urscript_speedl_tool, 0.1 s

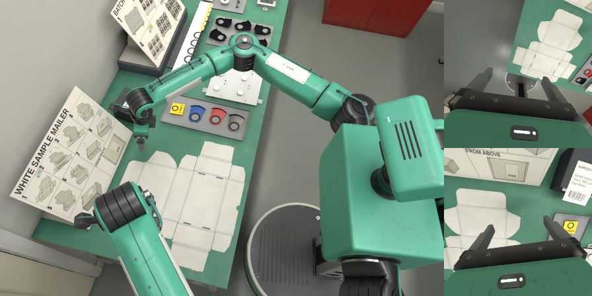R -265 985 574, -16 99 5, -3 -5 100, 110. L -155 719 154, 0 100 0, 11 0 99, 110. Base. Camera 1143, 2 88 47, 100 -2 0

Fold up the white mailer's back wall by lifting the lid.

speedl(in_tool([-0.042, -0.021, 0.039, 0.09, -0.37, 0.58]), a=5) # right
rq_move(0) # right
speedl(in_tool([0.000, 0.000, 0.000, 0.00, 0.00, 0.00]), a=5) # left
rq_move(0) # left
set_base([0.000, 0.000, 0.00])
